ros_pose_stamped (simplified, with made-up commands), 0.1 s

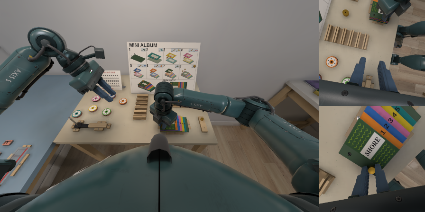R 367 -15 842, 0 0 -100, -65 -76 0, 14. L 404 191 1002, 0 -43 -90, -100 0 0, 26. Base. Head 0 50. Camera 106 0 1294, 64 0 -76, 0 -100 0
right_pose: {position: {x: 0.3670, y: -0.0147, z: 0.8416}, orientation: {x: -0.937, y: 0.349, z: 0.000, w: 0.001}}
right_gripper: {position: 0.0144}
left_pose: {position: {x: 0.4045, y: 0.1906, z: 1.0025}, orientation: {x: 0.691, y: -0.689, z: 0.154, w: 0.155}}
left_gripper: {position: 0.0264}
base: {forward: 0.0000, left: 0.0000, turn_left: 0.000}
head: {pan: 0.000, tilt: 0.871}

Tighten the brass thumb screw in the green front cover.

right_pose: {position: {x: 0.3675, y: -0.0149, z: 0.8417}, orientation: {x: -0.920, y: 0.393, z: -0.001, w: 0.001}}
right_gripper: {position: 0.0066}
left_pose: {position: {x: 0.4046, y: 0.1906, z: 1.0024}, orientation: {x: 0.691, y: -0.689, z: 0.154, w: 0.155}}
head: {pan: 0.002, tilt: 0.870}
